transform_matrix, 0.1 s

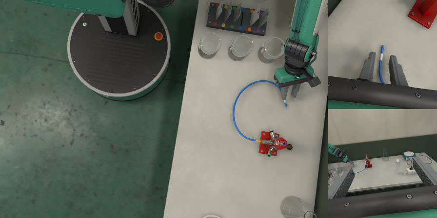R 565 -44 455, 8 99 -7, 99 -7 9, 110. L 253 736 51, 54 22 -81, 38 -93 0, 26. Camera 490 330 1169, -10 -1 -99, -17 99 0
right matrix: -0.084 0.993 0.079 0.565 0.078 -0.073 0.994 -0.044 0.993 0.089 -0.072 0.455; gripper: 0.110
left matrix: 0.755 0.378 0.536 0.253 0.306 -0.926 0.222 0.736 0.580 -0.003 -0.815 0.051; gripper: 0.026

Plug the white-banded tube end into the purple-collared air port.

right matrix: -0.085 0.993 0.079 0.565 0.079 -0.073 0.994 -0.044 0.993 0.090 -0.072 0.455
left matrix: 0.755 0.379 0.536 0.256 0.307 -0.925 0.222 0.737 0.580 -0.003 -0.815 0.042
